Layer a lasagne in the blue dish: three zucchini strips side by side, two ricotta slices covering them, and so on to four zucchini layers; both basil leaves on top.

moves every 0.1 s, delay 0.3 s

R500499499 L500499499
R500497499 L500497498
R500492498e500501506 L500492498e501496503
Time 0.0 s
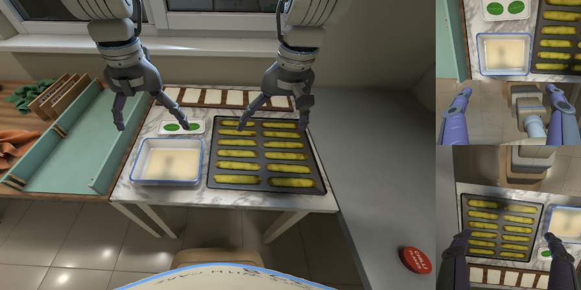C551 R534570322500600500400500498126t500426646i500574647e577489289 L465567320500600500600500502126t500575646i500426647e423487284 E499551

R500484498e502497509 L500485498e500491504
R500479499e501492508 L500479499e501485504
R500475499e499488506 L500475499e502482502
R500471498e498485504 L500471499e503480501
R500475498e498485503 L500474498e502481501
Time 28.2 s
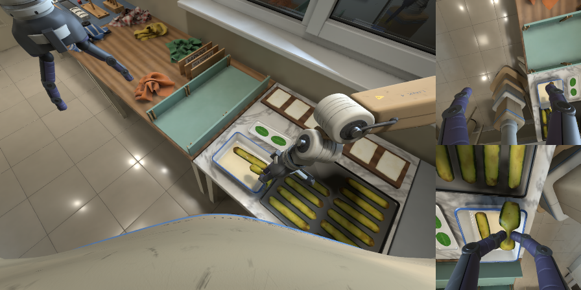C560 R541634300477597510437493423004t500490645i500510646e606543299 L434565324500600500579500562126t500575646i500426647e401485280 E500560

R483514513499500501500
R482515514t500504499i500495498
R482516514499500501500t500505498i500494497
R482516514i500492497
R483516514500500501500t500506497i500491496
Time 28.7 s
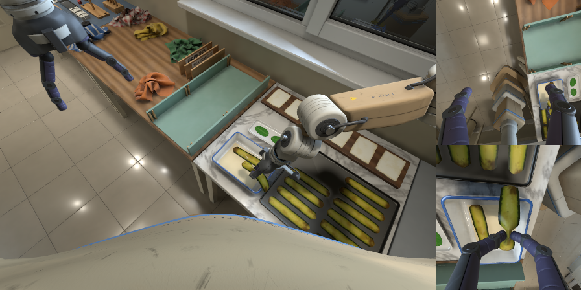C560 R533641307476597508437491423004t500490646i500510646e597548302 L434565324500600500579500562126t500575646i500426647e401484280 E500560

R483516513500500502500t500507497i500490496
R484515513t500508497i500488495
R486514510500500501500
R490513508
R494512504t500506497i500490496
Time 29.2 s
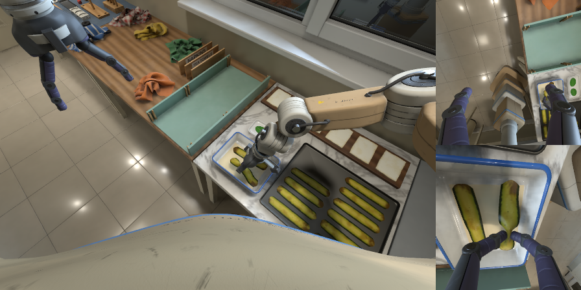C560 R523651315474596507437489423003t500490645i500510646e588555303 L434565324500600500579500562126t500575646i500426647e402484280 E500560

R498509502
R500505499t500503498i500493497
R501501499500500500500t500498500i500500499
Rt500495501i500504501
R500498499t500495501i500505501
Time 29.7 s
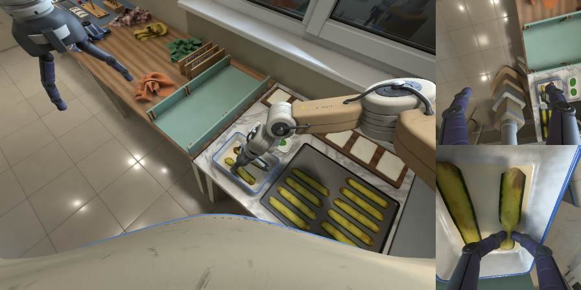C560 R520657317474596506437488423003t500490645i500510646e583559303 L434565324500600500579500562126t500575646i500426647e402484280 E500560

Rt500496501
Rt500498500
hold
hold
hold
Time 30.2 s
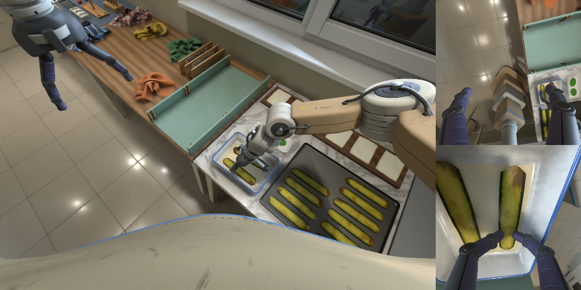C560 R520657317474596506437488423014t500484646i500515647e583559303 L434565324500600500579500562126t500575646i500426647e402484280 E500560

R506486495e507489503
R512472491
R522464487
R532465485500500499500t500494500i500506500
R543474486500501498500t500489500i500512500
R551486489501501497500
R556495492501501496500i500507500e542488482
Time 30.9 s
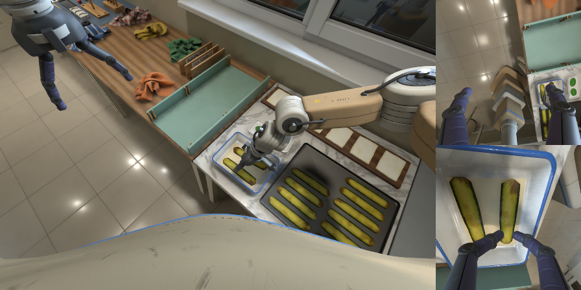C560 R527645314474596507437489423015t500484646i500515647e594549303 L434565324500600500579500562126t500575646i500426647e402484280 E500560

R557501494501500496500e540490479
R556504493500500497500
R555505493500501497500
R556505494501501496500
R555506494501501496500
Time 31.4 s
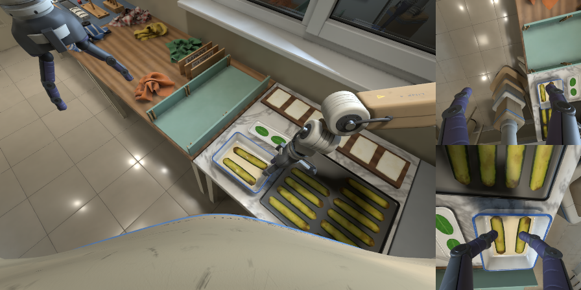C560 R555641309480597509436494424036t500473646i500526647e617544292 L434565324500600500579500562126t500575646i500426647e401484280 E500560

R549510495501501497500
R542514495501501497500e515500480
R527517497
R513518499501500498500
R504511498
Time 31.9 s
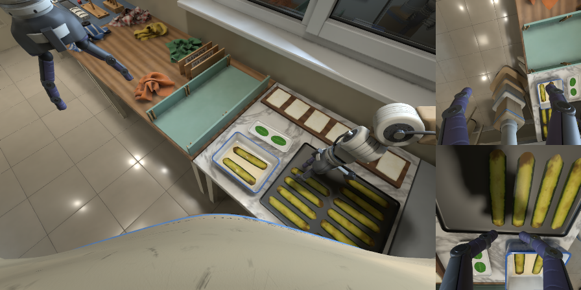C560 R583646307485598511434498425037t500473646i500527647e631543277 L434565324500600500579500562126t500575646i500426647e401484280 E500560

hold
R499499499
hold
hold
R499504500500501500500
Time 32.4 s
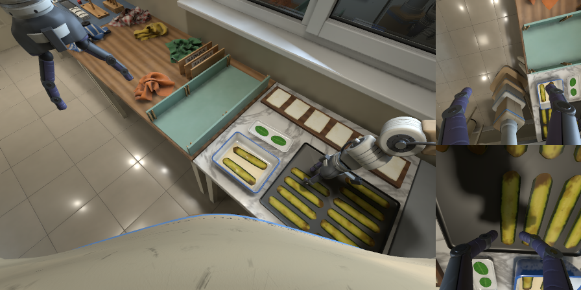C560 R589652306487599511434500425037t500473646i500527647e631545276 L434565324500600500579501562126t500575646i500426647e401484280 E500560

R498510500
R498512500
R499511500
R499508500501501500500
R499506499
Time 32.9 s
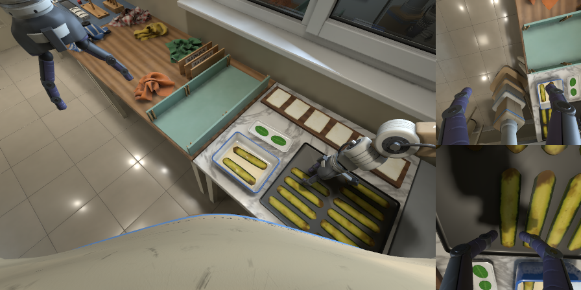C560 R588656307487599511433500425037t500473646i500527647e630547277 L434565324500600500579500562126t500575646i500426647e401484280 E500560

hold
hold
R500500499
hold
Rt500505500i500496500
hold
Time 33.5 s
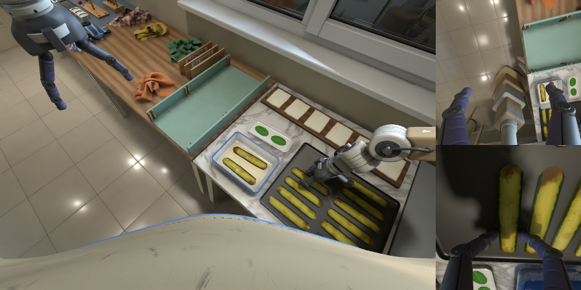C560 R588659307487598512433500426036t500473646i500526646e629549278 L434565324500600500579500562126t500575646i500426647e401484280 E500560

Rt500505500
Rt500505500i500496500
Rt500505500i500496500
hold
Ri500496500
Ri500499500
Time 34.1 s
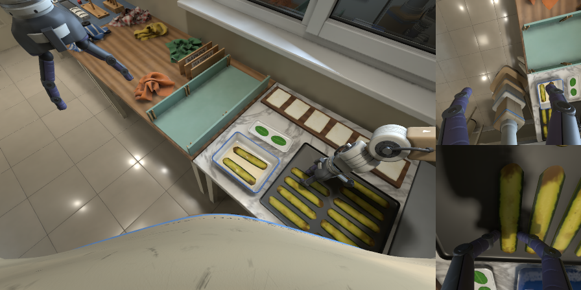C560 R588659307487598512433501426027t500479646i500522646e629549277 L434565324500600500579501562126t500575646i500426647e401484280 E500560

Rt500505498i500494498
Rt500509497i500489496
Rt500509497i500488496
hold
Ri500496500
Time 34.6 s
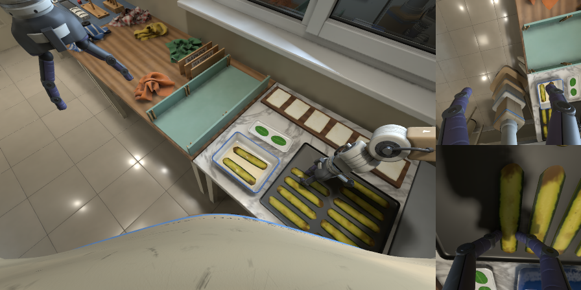C560 R588659307487598512433501426018t500483645i500518645e629549277 L434565324500600500579500562126t500575646i500426647e401484280 E500560

Rt500500501i500501501
R499498499i500502501
Ri500501501
hold
Rt500501500i500499500
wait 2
Rt500501500i500498500
R499498499
hold
Rt500502500
hold
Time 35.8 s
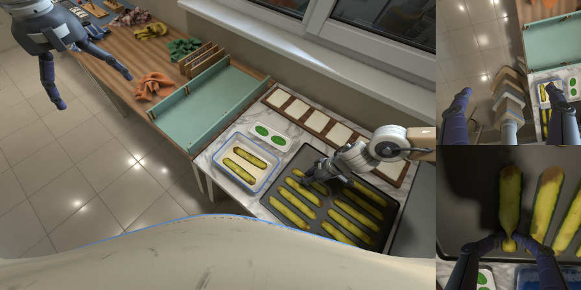C560 R588659307487598512433500426005t500489645i500511645e629549277 L434565324500600500579501562126t500575646i500426647e401484280 E500560

Ri500498500
Rt500502499i500497499
R499495499
R497489500
R495481502
R493472505
R489464508
R484458512500499501500t500503499i500496499e496478510
